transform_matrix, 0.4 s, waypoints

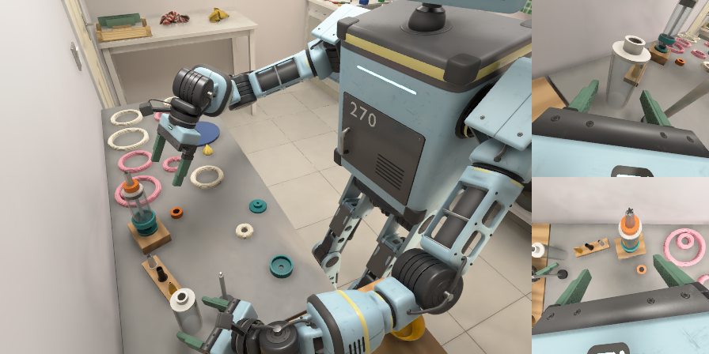R 585 -190 224, 50 8 -86, 16 -99 0, 110. L 647 109 51, 51 -79 -35, -84 -54 0, 74. Base. Camera 667 440 699, -38 -66 -65, -86 50 0
right matrix: 0.848 0.162 0.504 0.585 0.142 -0.987 0.079 -0.190 0.510 0.005 -0.860 0.224; gripper: 0.110
left matrix: 0.190 -0.840 0.508 0.647 -0.296 -0.543 -0.786 0.109 0.936 -0.002 -0.352 0.051; gripper: 0.074
base: 0.000 0.000 0.000

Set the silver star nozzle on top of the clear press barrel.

right matrix: 0.848 0.163 0.504 0.586 0.142 -0.987 0.080 -0.190 0.510 0.004 -0.860 0.224
left matrix: 0.190 -0.840 0.508 0.660 -0.296 -0.542 -0.786 0.089 0.936 -0.001 -0.352 0.042
